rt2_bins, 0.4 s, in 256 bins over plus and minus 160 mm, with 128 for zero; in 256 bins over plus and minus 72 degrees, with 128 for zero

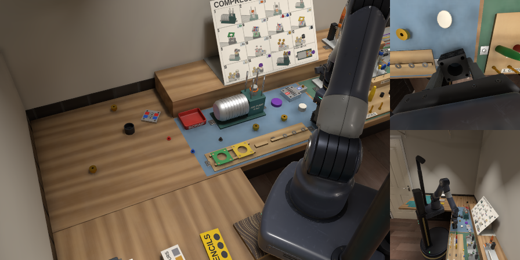R 125 -415 48, 0 -1 -100, -42 -91 1, 57. Base. Camera 79 685 964, 32 -63 -71, -89 -46 1

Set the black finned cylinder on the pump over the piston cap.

0 161 135 178 128 127 124 144 128 128 128
